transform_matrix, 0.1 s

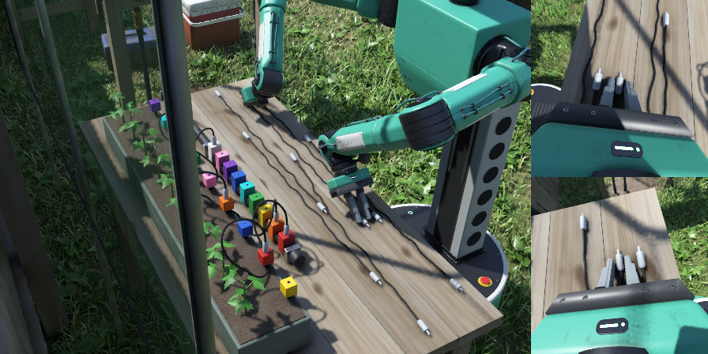R 482 -468 16, 0 -71 -70, -100 0 -1, 19. L 486 206 16, 0 71 -71, 100 0 0, 19. Base. Camera 1281 1195 1123, -36 -70 -61, -88 47 -1
right matrix: -0.005 -1.000 0.002 0.482 -0.703 0.002 -0.711 -0.468 0.711 -0.005 -0.703 0.016; gripper: 0.019
left matrix: -0.002 1.000 0.003 0.486 0.708 -0.001 0.706 0.206 0.706 0.003 -0.708 0.016; gripper: 0.019
base: 0.000 0.000 0.000

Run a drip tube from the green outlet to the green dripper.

right matrix: -0.004 -1.000 0.002 0.482 -0.703 0.001 -0.711 -0.468 0.711 -0.005 -0.703 0.015; gripper: 0.000
left matrix: -0.001 1.000 0.002 0.486 0.707 -0.001 0.707 0.206 0.707 0.003 -0.707 0.016; gripper: 0.000
